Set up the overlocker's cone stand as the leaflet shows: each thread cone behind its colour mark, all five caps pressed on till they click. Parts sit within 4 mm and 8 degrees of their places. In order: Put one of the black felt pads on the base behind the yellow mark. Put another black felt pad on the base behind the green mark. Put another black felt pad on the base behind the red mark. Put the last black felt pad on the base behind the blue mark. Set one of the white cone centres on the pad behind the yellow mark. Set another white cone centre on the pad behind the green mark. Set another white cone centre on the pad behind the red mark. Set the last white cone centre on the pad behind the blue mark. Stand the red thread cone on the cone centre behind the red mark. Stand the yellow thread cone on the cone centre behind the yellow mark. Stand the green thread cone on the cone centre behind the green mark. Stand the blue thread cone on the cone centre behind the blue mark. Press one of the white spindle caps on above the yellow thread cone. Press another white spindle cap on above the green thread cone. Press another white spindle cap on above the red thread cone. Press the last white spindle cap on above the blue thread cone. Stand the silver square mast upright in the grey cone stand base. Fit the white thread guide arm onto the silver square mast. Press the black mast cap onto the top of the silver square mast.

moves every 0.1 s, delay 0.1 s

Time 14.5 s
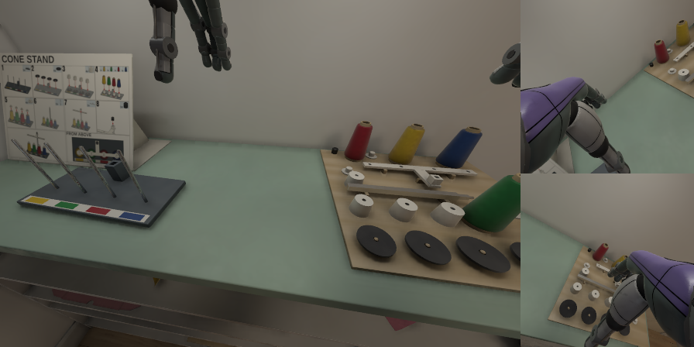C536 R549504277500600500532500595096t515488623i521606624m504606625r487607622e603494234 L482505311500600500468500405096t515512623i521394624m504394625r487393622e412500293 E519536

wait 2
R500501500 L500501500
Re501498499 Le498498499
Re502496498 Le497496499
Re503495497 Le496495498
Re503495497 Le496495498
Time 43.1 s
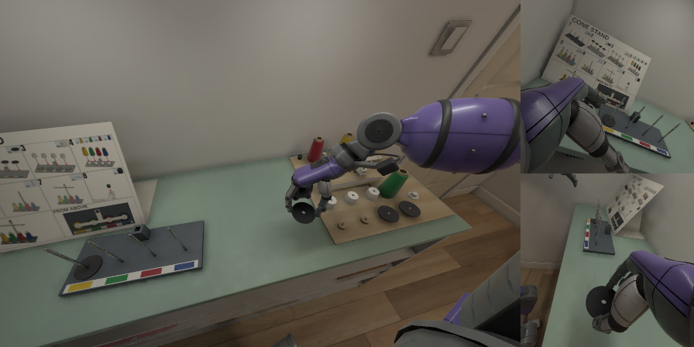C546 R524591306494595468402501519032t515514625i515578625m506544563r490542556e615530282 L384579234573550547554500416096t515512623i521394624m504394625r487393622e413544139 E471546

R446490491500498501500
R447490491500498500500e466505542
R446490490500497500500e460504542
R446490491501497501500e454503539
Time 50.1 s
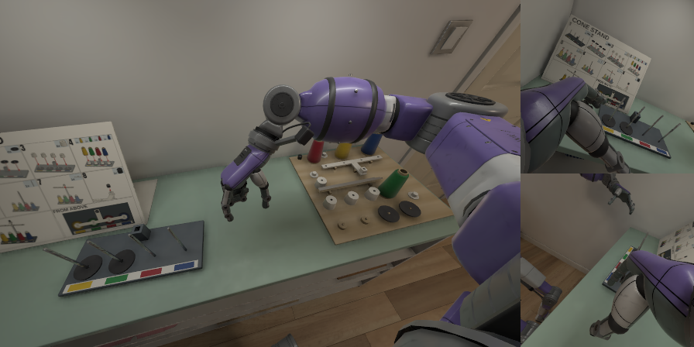C546 R496583302513595470408500460045t515506625i515588625m506544574r490540566e583540314 L384579234573550547554500416096t515512623i521394624m504394625r487393622e413544139 E471546

R553510510499492499500e529493479
R554511510499492499500e528492478
R552511509500492499500
R554510510500492499500
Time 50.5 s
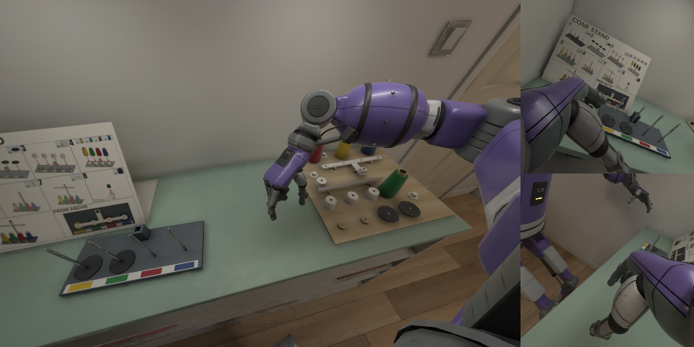C546 R520588306515595471414499450045t515506625i515588625m506544574r490540566e598537304 L384579234573550547554500416096t515512623i521394624m504394625r487393622e413544139 E471546

R553510509500492499500
R553510510500492499500
R552510510500492499500
R552510510500492499500
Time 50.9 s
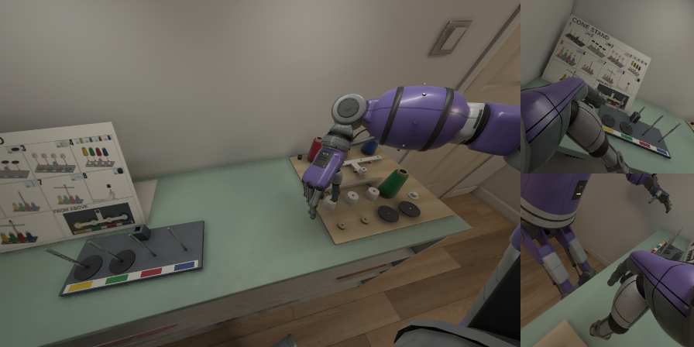C546 R543592310519595474420499440045t515506625i515588625m506544574r490540566e607534295 L384579234573550547554500416096t515512623i521394624m504394625r487393622e413544139 E471546

R554510509500492499500
R554511509500492499500
R554511510500492499500
R553512510500492499500
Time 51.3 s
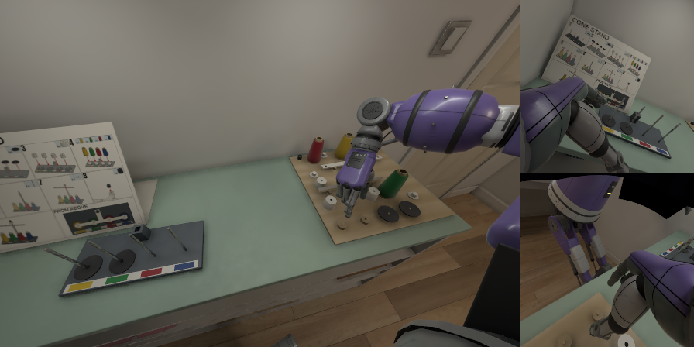C546 R566596314522595476427499431045t515506625i515588625m506544574r490540566e611531289 L384579234573550547554500416096t515512623i521394624m504394625r487393622e413544140 E471546

R551513510500492499500
R551516509500493499500
R547518508501493499500
R536519506501494499500
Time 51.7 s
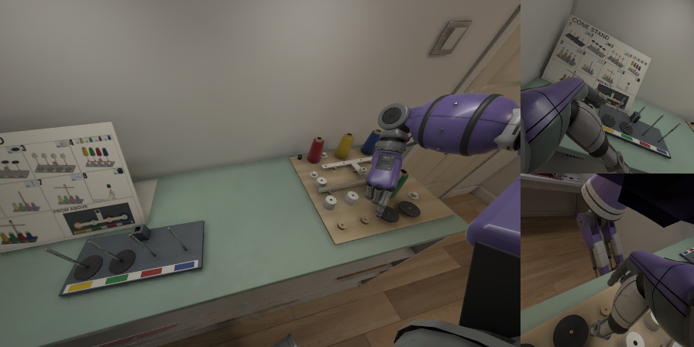C546 R588601318524595478435499424045t515506625i515588625m506544574r490540566e612531287 L384579234573550547554500416096t515512623i521394624m504394625r487393622e413544139 E471546

R522518504
R509511503500498499500
R503504501
hold
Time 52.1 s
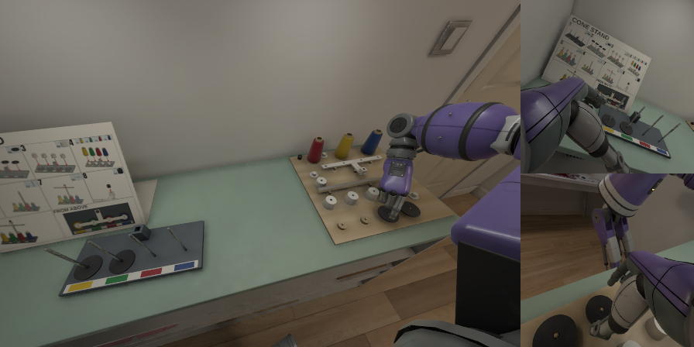C546 R599608320526595480440499420045t515506625i515588625m506544574r490540566e611532288 L384579234573550547554500416096t515512623i521394624m504394625r487393622e413544139 E471546

hold
R499509501
R498518502
R498520501
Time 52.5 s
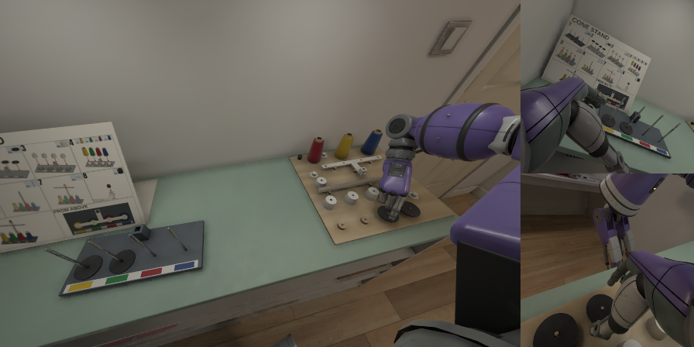C546 R599610320526594480440500420045t515506625i515588625m506544574r490540566e611533289 L384579234573550547554500416096t515512623i521394624m504394625r487393622e413544140 E471546

R499516500
R500509500
hold
hold
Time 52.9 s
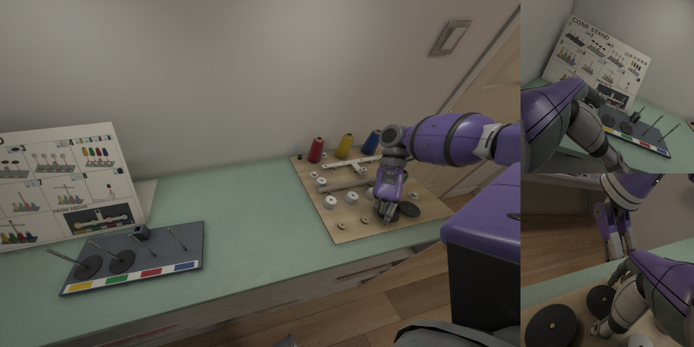C546 R599616320526594480440500420045t515506625i515588625m506544574r490540566e609536291 L384579234573550547554500416096t515512623i521394624m504394625r487393622e413544139 E471546

Rt500501500i500498500
Rt500503500i500496500
Ri500495500
Rt500503500i500495500
Rt500503500i500495500
Rt500503500i500495500
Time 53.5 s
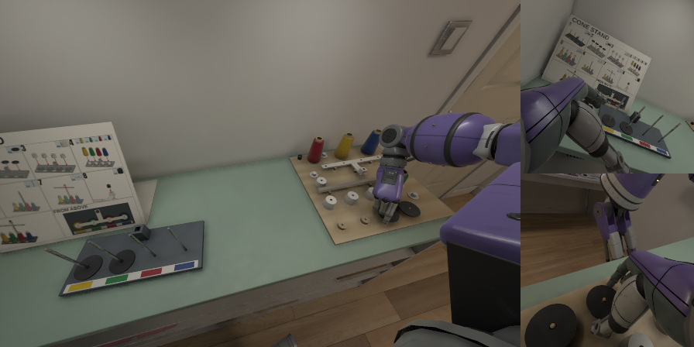C546 R599616320526594480440500420040t515508625i515583625m506544574r490540566e609535291 L384579234573550547554500416096t515512623i521394624m504394625r487393622e413544139 E471546

Rt500503500i501500500
Rt500503500
Rt500504500i500501500
hold
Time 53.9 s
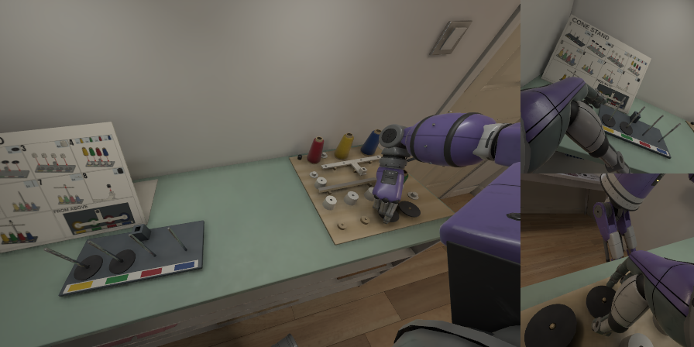C546 R599616320526594480440500420036t515511625i515582626m506544574r490540566e609535291 L384579234573550547554500416096t515512623i521394624m504394625r487393622e413544140 E471546

Rt501499500
Rt501503500i501495500m500500499
Rt501507499i501490499m500500497r500501498
Rt501512499i501488499r500500497
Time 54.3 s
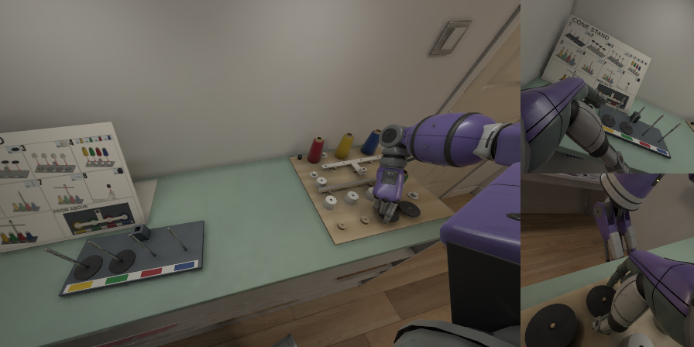C546 R599616320526594480440500420035t515513625i515583626m506544574r490540566e609535291 L384579234573550547554500416096t515512623i521394624m504394625r487393622e413544139 E471546

Rm500500497r500500497
Rt501512499i501488499m500500497r500500497
R500498500m500500497r500500497
R500491500500501500500m500500497r500500497
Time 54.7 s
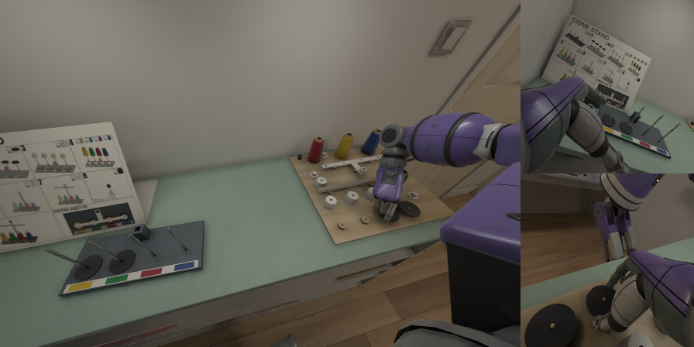C546 R599616320526594480440500420032t515515625i515580625m506544570r490540562e609535291 L384579234573550547554500416096t515512623i521394624m504394625r487393622e413544139 E471546

R498483499m500500497r500501497
R487477497
R473476495500501500500m500500497r500501498
R460481493500502500500
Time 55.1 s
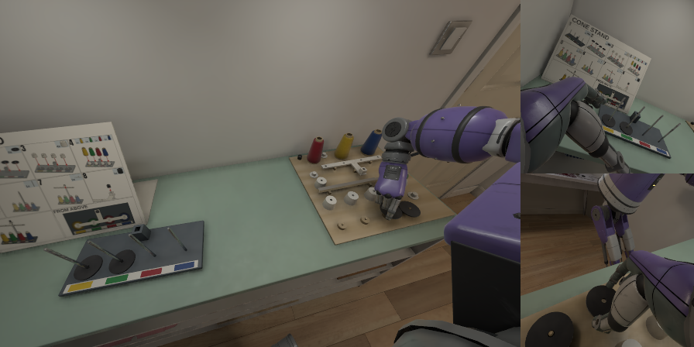C546 R598611320526594480439500421032t515515625i515580625m507544567r490541558e611533289 L384579234573550547554500416096t515512623i521394624m504394625r487393622e413544139 E471546

R451487491m500501497r500501498
R448490491500502501500
R447491491
R448492490499502500500
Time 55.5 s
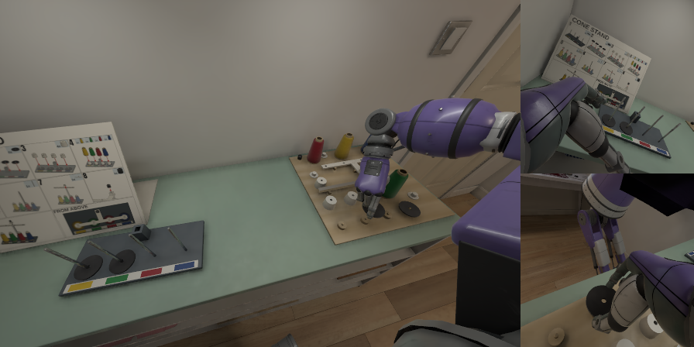C546 R577603316526595480438501422033t515515625i515580625m507545563r490542556e611532289 L384579234573550547554500416096t515512623i521394624m504394625r487393622e413544140 E471546

R448491490499503500500
R447491490500503501500e488504517
R448491491500502501500e484504519
R448490491500502501500
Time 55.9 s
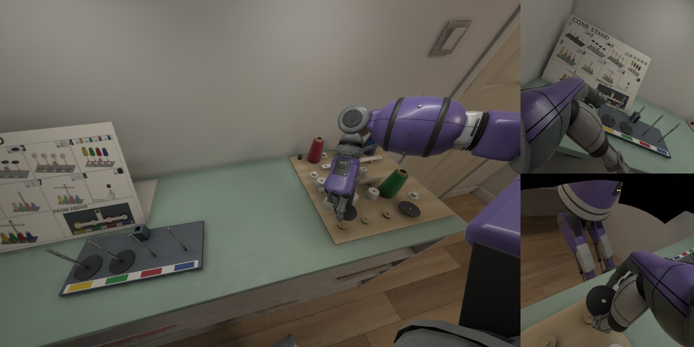C546 R554599312525594479435501424033t515515625i515580625m507545563r490543556e606535295 L384579234573550547554500416096t515512623i521394624m504394625r487393622e413544139 E471546

R448492490499502501500
R447491491500502501500
R447491490500503500500
R447491490
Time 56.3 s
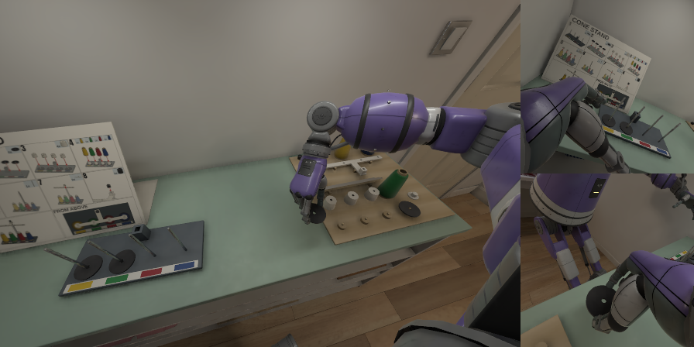C546 R531595308524595478433500426033t515515625i515580625m507545563r490543556e596539305 L384579234573550547554500416096t515512623i521394624m504394625r487393622e413544139 E471546

R448491491500502501500
R449491491500502501500e466503520
R449491490500502501500
R447490490500502501500
